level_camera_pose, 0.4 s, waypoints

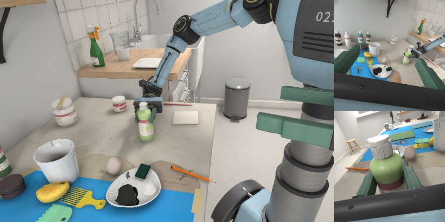R -110 415 696, -10 9 -99, -99 0 10, 44. L 146 151 270, -80 7 60, 60 9 79, 110. Camera 506, -3 48 87, 100 7 0
R472604424490509401401500510044 L536538317420507560560509579110

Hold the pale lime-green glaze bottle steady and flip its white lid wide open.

R472602424490510401401500510034 L535540321420514558560507580070
